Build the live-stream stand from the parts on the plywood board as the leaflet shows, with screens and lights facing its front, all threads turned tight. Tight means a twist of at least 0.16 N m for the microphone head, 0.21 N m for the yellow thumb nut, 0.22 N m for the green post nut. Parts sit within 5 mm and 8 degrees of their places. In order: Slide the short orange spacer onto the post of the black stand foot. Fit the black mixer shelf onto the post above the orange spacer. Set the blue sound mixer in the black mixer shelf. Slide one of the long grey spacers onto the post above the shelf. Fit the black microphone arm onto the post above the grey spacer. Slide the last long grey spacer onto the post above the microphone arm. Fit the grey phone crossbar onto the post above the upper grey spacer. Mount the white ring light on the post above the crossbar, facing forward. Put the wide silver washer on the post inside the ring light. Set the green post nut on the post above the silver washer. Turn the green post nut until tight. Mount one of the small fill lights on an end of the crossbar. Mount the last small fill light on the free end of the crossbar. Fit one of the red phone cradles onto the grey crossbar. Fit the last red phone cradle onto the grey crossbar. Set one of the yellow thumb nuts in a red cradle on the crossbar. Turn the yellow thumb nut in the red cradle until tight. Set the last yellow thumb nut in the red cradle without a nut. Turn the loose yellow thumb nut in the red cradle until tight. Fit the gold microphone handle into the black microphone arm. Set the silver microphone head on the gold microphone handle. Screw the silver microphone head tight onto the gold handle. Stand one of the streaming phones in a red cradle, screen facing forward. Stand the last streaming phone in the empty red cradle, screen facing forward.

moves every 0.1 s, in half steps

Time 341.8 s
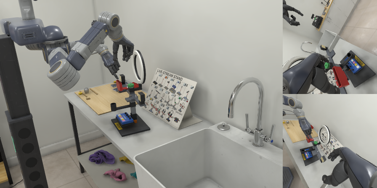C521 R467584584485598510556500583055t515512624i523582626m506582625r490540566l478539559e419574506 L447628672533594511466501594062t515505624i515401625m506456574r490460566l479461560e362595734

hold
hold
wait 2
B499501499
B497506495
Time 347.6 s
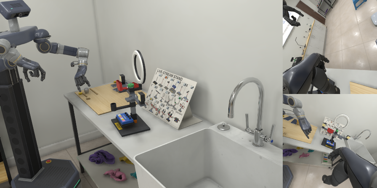C521 R343614632496598517598500518055t515512624i523582626m506582625r490540566l478539559e253604611 L391658708532594484543500590062t515505624i515401625m506456574r490460566l479461560e374623812

R497538503e502540499 L499538502e500540500
R499536502e502536499 L499536502e500538500
R499534502e502534499 L499534502e502536499
R499536502e502538499 L499538502e502540499
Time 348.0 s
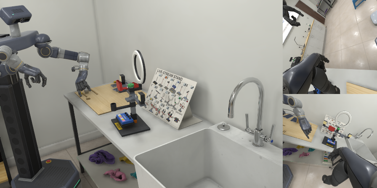C521 R342623632496598517598500518055t515512624i523582626m506582625r490540566l478539559e253612611 L391666708532594485543500590062t515505624i515401625m506456574r490460566l479461560e374631812

R499540502e502542499 L499542502e500544500
R499540502e502542499 L498540501e499542498
R499538502e502538499 L499536502e500538500
R497536503e502538499 L499536502e500538500
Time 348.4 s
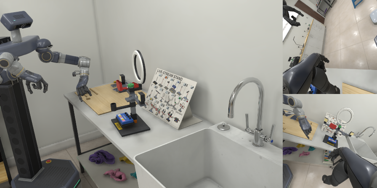C521 R343632632496598517598500518055t515512624i523582626m506582625r490540566l478539559e253621611 L391675708532594484543501590062t515505624i515401625m506456574r490460566l479461560e374640812

R496536501e502538499 L499538502e500538500
R498532501e501532498 L498532501e502534499
R499522502e503524497 L498522501e504528499
R499510502e503514497 L499512502e504518499
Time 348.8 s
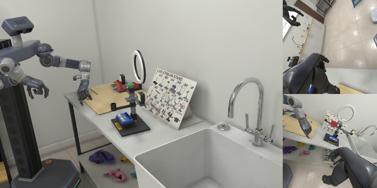C521 R342639632496598517598500518055t515512624i523582626m506582625r490540566l478539559e253629611 L391682708532594484543501590062t515505624i515401625m506456574r490460566l479461560e375648812

hold
hold
hold
hold
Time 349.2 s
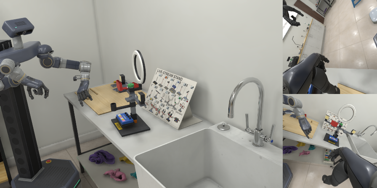C521 R342639632496598517598500518055t515512624i523582626m506582625r490540566l478539559e253629611 L391682708532594485543500590062t515505624i515401625m506456574r490460566l479461560e375648812

L508498514500498500500t500502500i500498500
R499500502 L521496532500494500500
L535496551500492500500
L547494566500488500500
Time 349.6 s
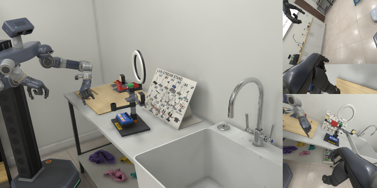C521 R342639632496598517598500518055t515512624i523582626m506582625r490540566l478539559e253629611 L396682714532594486540500592065t515507624i515399625m506456574r490460566l479461560e372649817

L556492576500484500500e471496545
L560492581500480500500e469492546
L562490582500478500500e469494540
L562490582500476500500e472496535
